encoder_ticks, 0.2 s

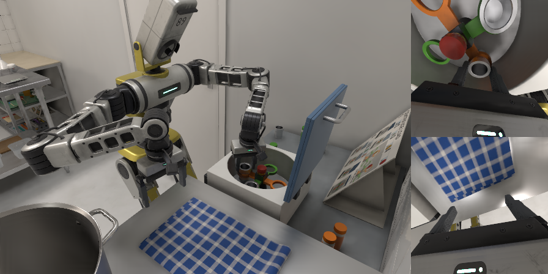R joints 87 68 -73 113 -85 104 -125, 390 -311 217, 0 0 -100, -17 -98 0, 110. L joints 93 12 -100 81 99 -91 25, 438 34 118, -14 13 -98, -68 -73 0, 47. Torso joints 400. Base. Camera 837 -663 714, -55 66 -51, 78 63 -3
3040,2826,1223,3328,1079,3235,621,110,3106,2183,908,2968,3178,1010,2337,47,400,0,0,2048

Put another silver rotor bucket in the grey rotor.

3040,2826,1223,3328,1079,3235,621,110,3096,2183,905,2967,3169,1019,2337,37,400,0,0,2048
